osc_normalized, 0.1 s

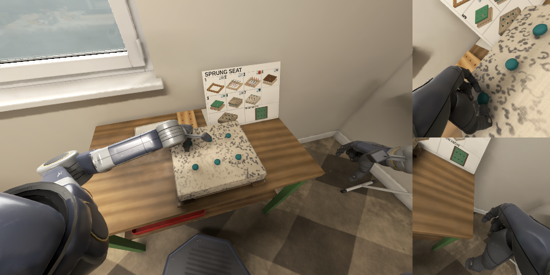R 448 -392 165, 0 0 -100, 100 7 0, 54, tips 15 0 124, 15 94 125, 6 44 75, -10 41 66, -21 39 59. L 492 168 84, 5 1 -100, -99 -10 -5, 15, tips 18 -26 106, 18 -68 108, 7 -44 66, -10 -42 59, -22 -41 53. Base. Head 11 50. Camera 109 14 610, 63 13 -77, 19 -98 0

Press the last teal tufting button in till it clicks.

[0.000, 0.000, 0.000, 0.000, 0.000, 0.000, -0.13, 0.000, 0.000, 0.000, 0.000, 0.000, 0.000, 0.000, 0.000, 0.000, 0.000, 0.000, 0.000, 0.000, 0.000, 0.000, 0.000, -0.005, 0.015, 0.000, 0.000, 0.000, 0.61, 0.000, 0.000, 0.000, 0.000, 0.000, 0.000, 0.000, 0.000, 0.014, 0.000, 0.000, 0.000, 0.000, 0.003, 0.006, 0.000, 0.000, 0.000, 0.000, 0.000]
